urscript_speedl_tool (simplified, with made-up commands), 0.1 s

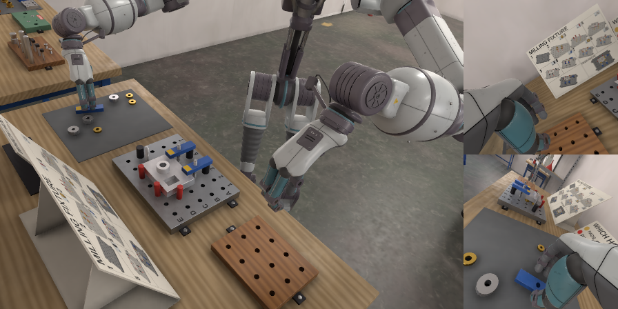R -409 715 1059, 1 100 -2, 34 -2 -94, 37, tips 21 30 154, 34 86 155, 9 87 154. L 168 528 515, 0 100 0, 74 0 67, 28, tips 22 -34 153, 34 -82 155, 9 -82 154. Camera 755, 7 64 76, 99 -12 0

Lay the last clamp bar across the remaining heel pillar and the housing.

right: speedl(in_tool([0.000, 0.004, 0.044, 0.00, 0.00, 0.00]), a=5)
right: rq_move(178)
right: set_thumb([0.000, 0.000, 0.000])
right: set_index([0.000, 0.000, 0.000])
right: set_middle([0.000, 0.000, 0.000])
left: speedl(in_tool([0.000, 0.000, 0.000, 0.00, 0.00, 0.00]), a=5)
left: rq_move(196)
left: set_thumb([0.000, 0.000, 0.000])
left: set_index([0.000, 0.000, 0.000])
left: set_middle([0.000, 0.000, 0.000])
